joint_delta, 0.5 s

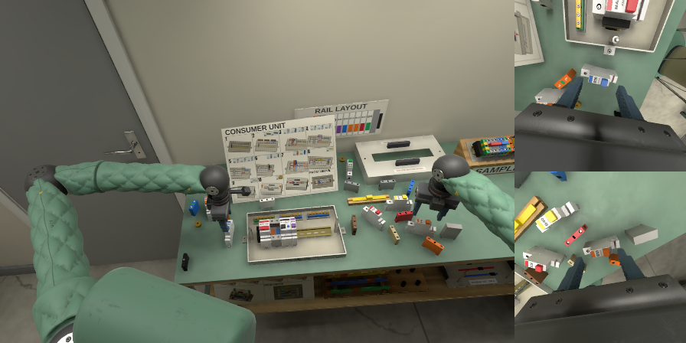R joints 87 79 -86 111 -91 91 -138, 664 -535 110, 0 0 -100, -17 -98 0, 61. L joints 94 46 -94 131 -89 87 1, 565 113 111, 0 0 -100, -99 -11 0, 61. Torso joints 620. Camera 9 -181 992, 65 19 -73, 18 -98 -10

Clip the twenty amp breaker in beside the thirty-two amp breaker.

L465499480497453482496500
